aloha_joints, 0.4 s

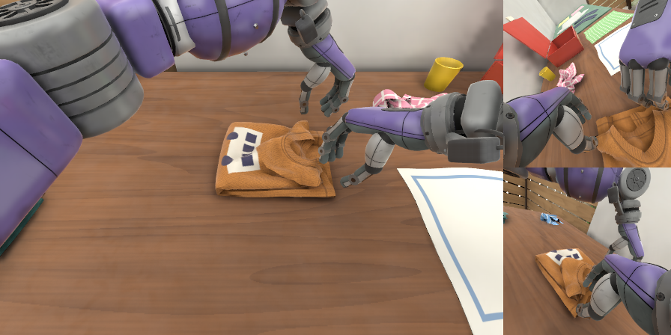R joints 114 74 -75 136 -109 52 -135, 456 -136 67, 0 26 -97, 89 44 12, 34, tips 15 22 124, 21 71 126, 4 72 125, -13 72 122. L joints 129 -1 -83 52 99 -70 -28, 607 -130 73, 0 16 -99, -18 97 15, 34, tips 15 -22 124, 21 -71 125, 4 -71 126, -12 -72 121. Torso joints 250. Base. Head 0 49. Camera 210 0 348, 66 0 -75, 0 -100 0
[2.251, -0.024, -1.456, 0.907, 1.728, -1.230, -0.495, 0.35, 0.015, -0.022, 0.124, 0.021, -0.071, 0.125, 0.004, -0.071, 0.126, -0.012, -0.072, 0.121, 1.986, 1.292, -1.308, 2.380, -1.908, 0.909, -2.349, 0.35, 0.015, 0.022, 0.124, 0.021, 0.071, 0.126, 0.004, 0.072, 0.125, -0.013, 0.072, 0.122, 0.250, 0.000, 0.000, 0.000, -0.001, 0.851]

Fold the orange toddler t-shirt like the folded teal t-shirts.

[2.256, 0.073, -1.405, 1.022, 1.773, -1.188, -0.477, 0.36, 0.015, -0.022, 0.124, 0.021, -0.071, 0.126, 0.004, -0.071, 0.126, -0.012, -0.072, 0.121, 2.146, 1.248, -1.317, 2.412, -1.892, 1.151, -2.201, 0.35, 0.015, 0.022, 0.124, 0.021, 0.071, 0.126, 0.004, 0.072, 0.125, -0.012, 0.071, 0.121, 0.249, 0.000, 0.000, 0.000, -0.001, 0.851]
